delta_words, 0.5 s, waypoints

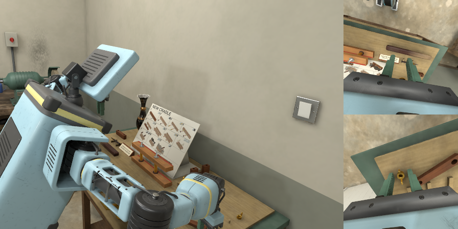R 163 682 751, 0 100 0, -54 0 84, 35. L -357 448 1366, 1 100 -1, -61 2 79, 30. Base. Camera 1487, 2 30 95, 100 -7 0

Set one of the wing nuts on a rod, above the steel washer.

R right 0 close 35 L right 0
